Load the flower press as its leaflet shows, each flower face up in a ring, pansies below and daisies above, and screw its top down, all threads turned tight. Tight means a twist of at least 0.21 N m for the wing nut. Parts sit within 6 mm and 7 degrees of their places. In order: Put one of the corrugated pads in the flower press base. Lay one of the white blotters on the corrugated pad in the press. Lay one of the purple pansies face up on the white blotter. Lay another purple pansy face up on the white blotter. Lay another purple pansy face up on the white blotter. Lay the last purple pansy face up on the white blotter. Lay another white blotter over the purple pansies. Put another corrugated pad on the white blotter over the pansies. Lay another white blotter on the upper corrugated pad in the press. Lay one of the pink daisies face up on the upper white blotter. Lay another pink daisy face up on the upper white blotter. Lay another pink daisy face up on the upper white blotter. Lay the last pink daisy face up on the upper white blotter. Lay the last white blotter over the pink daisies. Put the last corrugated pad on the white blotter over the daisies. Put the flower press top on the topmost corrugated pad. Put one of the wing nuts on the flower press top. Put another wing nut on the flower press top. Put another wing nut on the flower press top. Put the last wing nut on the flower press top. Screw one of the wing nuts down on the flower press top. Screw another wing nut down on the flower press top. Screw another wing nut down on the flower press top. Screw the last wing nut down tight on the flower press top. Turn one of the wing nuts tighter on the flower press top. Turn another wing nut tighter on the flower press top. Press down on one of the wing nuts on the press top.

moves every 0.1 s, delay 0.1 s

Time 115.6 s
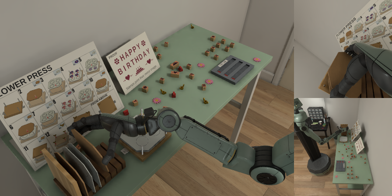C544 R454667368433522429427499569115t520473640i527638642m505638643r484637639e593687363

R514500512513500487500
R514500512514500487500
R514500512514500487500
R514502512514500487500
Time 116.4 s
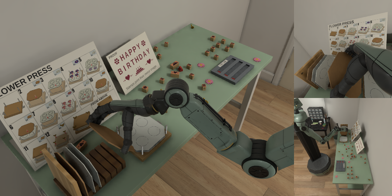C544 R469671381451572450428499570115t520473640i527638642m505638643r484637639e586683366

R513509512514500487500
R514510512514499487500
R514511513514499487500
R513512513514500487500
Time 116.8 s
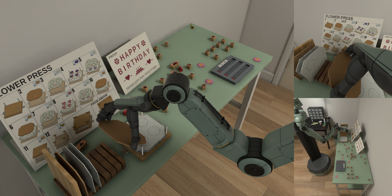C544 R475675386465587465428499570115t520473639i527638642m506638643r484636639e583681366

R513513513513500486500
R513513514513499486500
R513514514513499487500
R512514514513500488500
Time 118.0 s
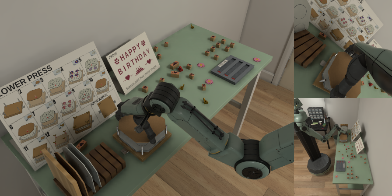C544 R489688401505600505427500569115t520473639i527638642m506638643r484636639e579680363

R500502499502500500500
R500505499503500499500
R500510499
R499515500
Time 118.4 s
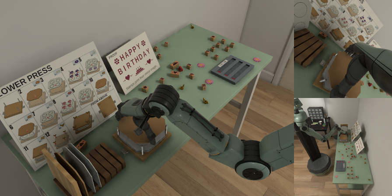C544 R489689401506600508427499569115t520473639i527638642m506638643r484636639e580680362

R500518500
R501518500
R500515500
R500511500
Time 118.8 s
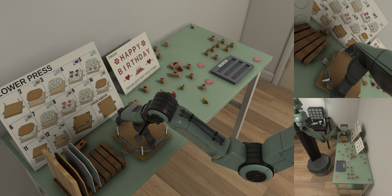C544 R489697401506599508427499569115t520473639i527638642m506638643r484636639e583682361

R500506500
Rt499502501i499490504m499496501r501498501
hold
hold
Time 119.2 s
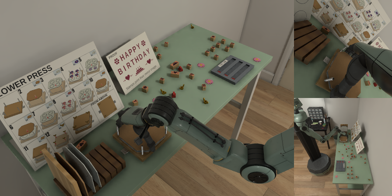C544 R488699401506599508427499569115t520473639i527638642m505638643r484636639e584683361

Rt498501500i500495502m500498500r500499500
Rt499500500i501500500m501500500r499500500
Rt497500500i500501500m501501500r500501499
Rt498499499i500501499m500501499
Rt503498498m500501499r500501499
Rt502498498i500501499m500501498r500501499
Rt498495497i500505496m500505496r500505496
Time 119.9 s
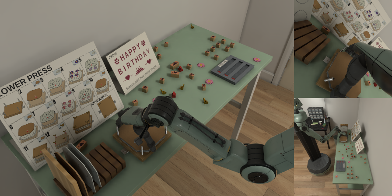C544 R488699401506599508427499569115t519471639i527640641m505640642r484638638e584683361

Rt498491493i500509491m500508493r500509493
Rt500493493i500508492m500508493r500509493
Rt501498497i500505495r500507495
Rt501501500i500501499
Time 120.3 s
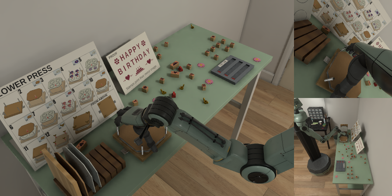C544 R488700401506599508427499569115t519462631i527648633m505648635r484647631e584683361

hold
R500494500
R500483500
R500478499498500503500
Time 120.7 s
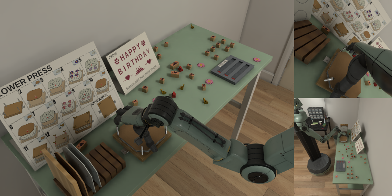C544 R488699401506599508427499569115t520463632i527649632m505649634r484649629e584683361

R499483498493499508500
R498490496489499511500
R495493494487500512500
R492494491487499513500
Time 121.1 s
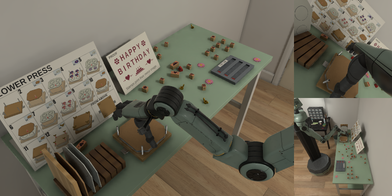C544 R487691400496600499427498568115t520463632i527649632m505649634r484649629e584682363

R490495489487499513500
R489495489487499513500
R488495490486499513500
R487495489486499513500
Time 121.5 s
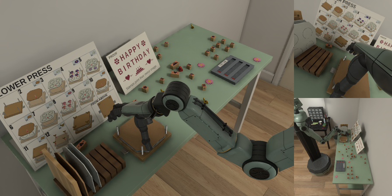C544 R482688394475594477426497567115t520463632i527649632m505649634r484649629e589685366

R486496488486499513500
R486496487487499513500
R486496488487500512500
R486496488486500512500
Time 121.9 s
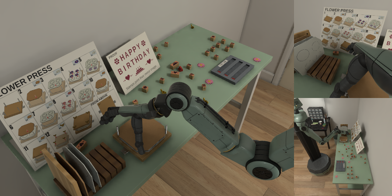C544 R475686387459581458426497567115t520463632i527649632m505649634r484649629e592686366

R486496488486499513500
R485496488486499513500
R485497487486500513500
R486497486486500513500
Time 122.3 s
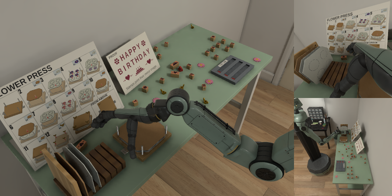C544 R468684382448565444425497566115t520463632i527649632m505649634r484649629e595687366

R486497486486500512500
R485497486486500512500
R485497485486501512500
R485498485486501512500
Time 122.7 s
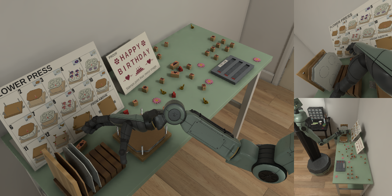C544 R461681375439541433425498567115t520463632i527649632m505649634r484649629e596688364

R485499485486501511500
R485500484488502509500
R484501483492502506500
R485501484496501503500
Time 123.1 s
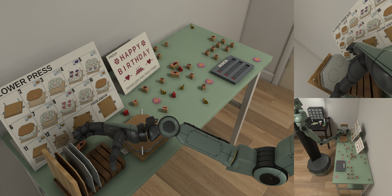C544 R454679369433517428427499568115t520463632i527649632m505649634r484649629e596688362

R487500486
R492499490
R497500496
hold
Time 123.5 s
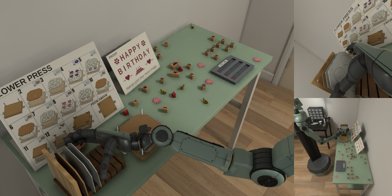C544 R449679362432512428427500569115t520463632i527649632m505649634r484649629e592687361

R500500499
hold
hold
hold
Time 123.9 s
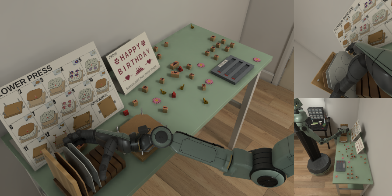C544 R448679362432512428427500569115t520463632i527649632m505649634r484649629e592687360

Rt500503503i500497503m500496503r500497503
R500499501t500507505i500494506m500493506r500493506
Rt500510507i500490508m500490508r500490508
Rt500510506i500489508m500489508r500489508
Ri500493505m500495504r500495504
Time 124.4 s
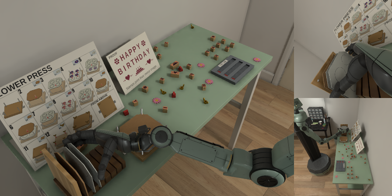C544 R448679362432512428427500569115t520469637i527643638m505643639r484643635e592687360

Rt500496499i500499500m500499500r500495503
Rt500495497i500498500r500499500
Rt500499499i500497501m500499500
Rt500503501i500496502m500498501r500499501
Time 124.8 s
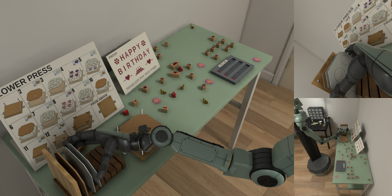C544 R448679362432512428427500569115t520468637i527638641m505639642r484637639e592687360

Rr500499500
Rt500506503i500493503m500495502
Rt500507503i500492504m500494503r500498501
R500500499m500494503r500499500
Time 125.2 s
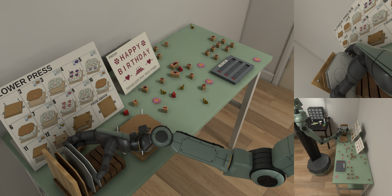C544 R449679362432512428427500569115t520472639i527637642m505637643r484637639e592687360

Ri500491504
Rt499504501m500493502r500498501
Rr500499501
hold
Rr500497501
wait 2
R499496499
R499492499
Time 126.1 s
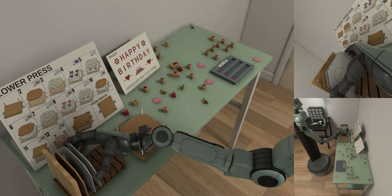C544 R449679362432512428428500569115t520474640i527638642m505638644r484637639e593687360

R499487499
R499481499
R500482499t498502500i500490504
R500484501
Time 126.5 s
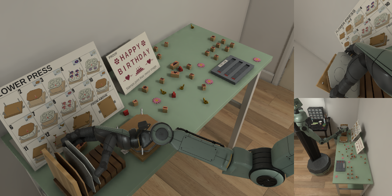C544 R449673362432512428427500569115t521474640i527638642m505638644r484636639e591687361

R500485501
R501487501
R504491504505500497500
R508497508510499492500
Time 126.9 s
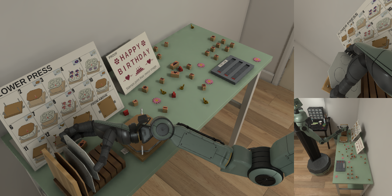C544 R449668362432514428427500569115t520473639i527638642m505638644r484636639e591686361

R512500511512499489500
R514502513513500488500
R516502514514500488500
R516501514514499487500
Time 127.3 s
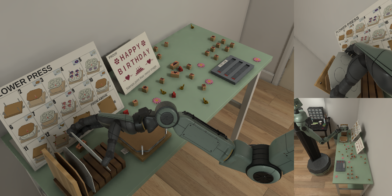C544 R454669368436537433427499569115t520473639i527638642m505638644r484636639e590686363

R516501514514499487500
R516501514513500487500t497502500m501494501
R517502514513500487500
R517503513514500487500
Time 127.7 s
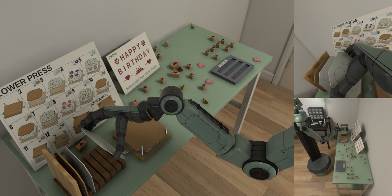C544 R462671375446561443427499569115t520473639i527637642m506637644r484636639e588684365

R516503513514500486500
R515504514514499486500
R515507515514499487500
R515509515514500487500
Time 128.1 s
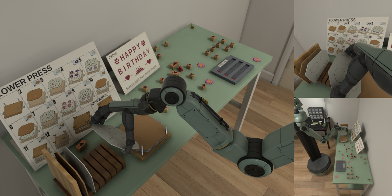C544 R470674382460581458427499569115t519473639i528637642m506637644r484636639e584682366

R515510514514500487500
R516512515514499486500
R515513516514499486500
R515513516513500487500
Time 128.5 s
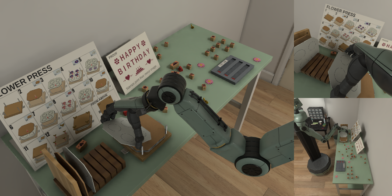C544 R479680391479595479427500569115t519473639i528637642m506637644r484636639e580680365

R515513516513500487500
R515513516513500488500t499502501i500490504m499495501r500497501
R514512514512500489500
R512511512510500490500
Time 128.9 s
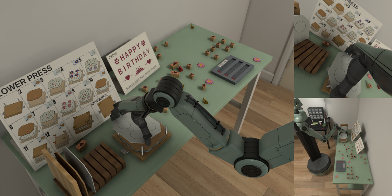C544 R486686398497600497427500569115t520473639i528637642m505637644r484635639e580680364

R508507509508500492500
R505505506505500495500
R503503503503500498500
R501501501501500499500
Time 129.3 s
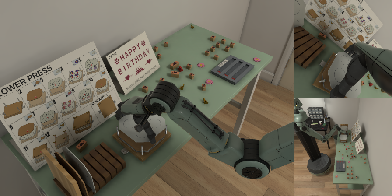C544 R489688402505600505427500569115t520473639i528637642m505637644r484635639e580680363

hold
hold
R499502499501500500500
R498504499502499500500
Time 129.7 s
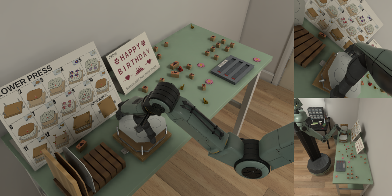C544 R489688402505600506427500569115t520473639i528637642m505637644r484635639e579680363

R499509499
R500514500
R500517500
R500517500
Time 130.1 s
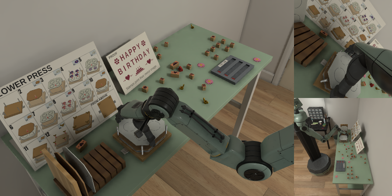C544 R488694401505600507427499568115t520473639i528637642m505637644r484635639e582681362

R500514500
R500510500
R500505500
hold
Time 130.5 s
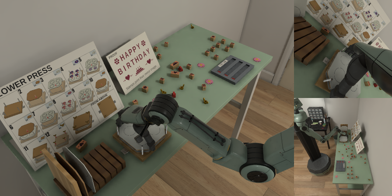C544 R488698401505600507427499568115t520473639i528637643m505637644r484635639e584682362

hold
R500502500t497502501i499493503m501496501r500498501
Rt499501500i500498501m500499500r500499500
Rt500500499i500501500m500501500r500501500
Rt499499499i500501499m500501499r500501499
Rm500501499r500501499
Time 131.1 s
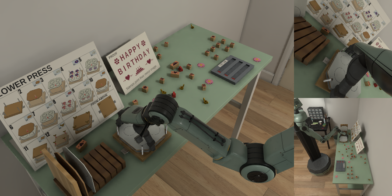C544 R488698401505600507427499568115t520472639i527639642m505638644r484636639e584682362

Rt500498499i500500499m500501499r500501499
Rt499496498i500503498m500503498r500503497
Rt499493496i500508493m500507494r500508494
Rt500492492i500510490m500509491r500511492
Rt501496495i500507493
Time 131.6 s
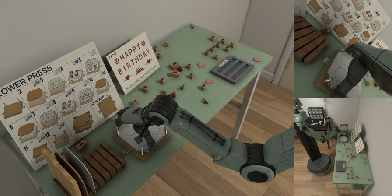C544 R488699401505600507427499568115t518466636i527644637m505643639r484642634e584683362

Rt501499498i500503497r500505496
hold
R501498500
R501489500
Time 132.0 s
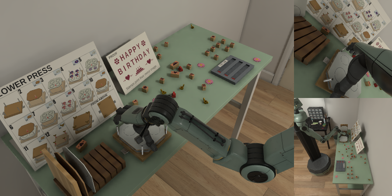C544 R488699401505600507427499568115t519463632i527649632m505649633r484649629e584683362

R500478500
R500469500
R500467500
R500479500
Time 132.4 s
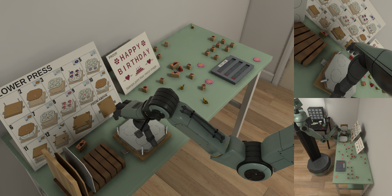C544 R488690401505600507427498568115t519463632i527648632m505649633r484649629e581680362

hold
hold
hold
hold
Rt500502502i498497503m500491503r500498501
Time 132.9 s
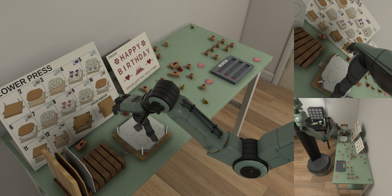C544 R488685401505600507427499568115t519463632i527648632m505649633r484649629e578679363

Rt503509507i496490509m500460505r499477507
Rt499517512i494484513m501420484r500425498
Rt498520512i494485511m502419464r502409469
Rt500516509i496484508m503446457r503429448
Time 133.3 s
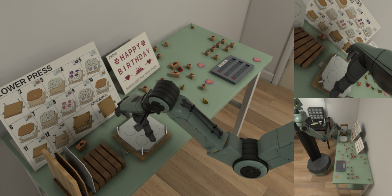C544 R488685401505600507427499568115t520475641i522638643m505588631r483599635e578679363

Rt504509504m502480472r503469456
Rt501504501
Rt499501500m500498493r501499492
Rr500499495
